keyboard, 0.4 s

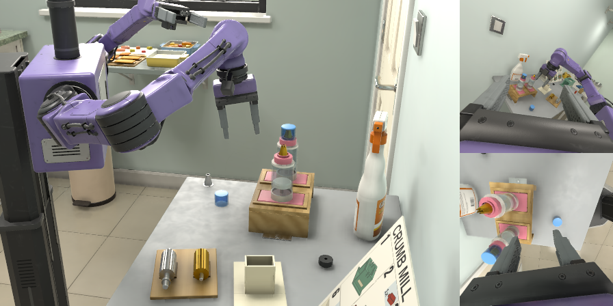R 25 447 1146, 14 99 1, -99 14 -4, 60. L -119 259 1517, 58 7 -81, -79 -21 -58, 94. Base. Camera 662, 0 40 91, 100 0 0

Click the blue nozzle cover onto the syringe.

R> a25 f56 w17 k6 q38 l5
